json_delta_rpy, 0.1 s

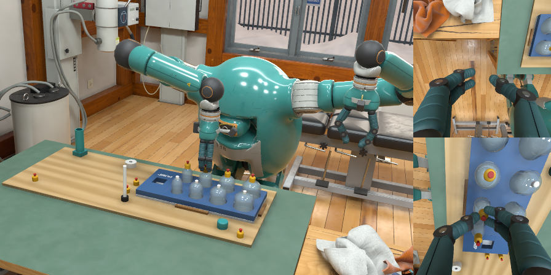R 433 16 97, 4 1 -100, 97 26 4, 6, tips 0 -12 145, 12 11 146, -12 11 146. L 372 418 243, 1 0 -100, 0 -100 0, 24, tips 0 21 146, 12 -20 147, -12 -20 147. Base. Camera 1638 483 690, -87 -34 -36, -39 92 6

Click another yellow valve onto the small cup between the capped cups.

{"right": {"position": {"x": 0.0, "y": 0.1, "z": -4.4}, "grip": 0.00, "thumb": {"thumb_x": 0.0, "thumb_y": 2.6, "thumb_z": -1.5}, "index": {"index_x": 0.0, "index_y": -1.6, "index_z": -1.0}, "middle": {"middle_x": 0.0, "middle_y": -2.1, "middle_z": -1.0}}, "left": {"grip": 0.20}}
